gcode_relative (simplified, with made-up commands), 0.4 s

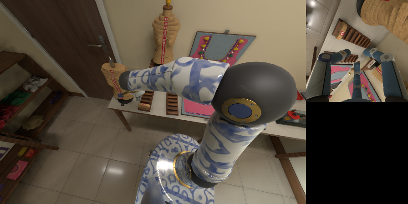R 350 379 247, 49 13 -86, 84 21 51, 38, tips 0 -27 146, 24 13 146, -23 13 147. Base. Camera 5 174 743, 50 18 -84, 33 -94 0

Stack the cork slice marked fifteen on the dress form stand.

G91 G1 X10.0 Y-5.1 Z-75.9 A-3.7 B15.7 C-2.3 S38.2
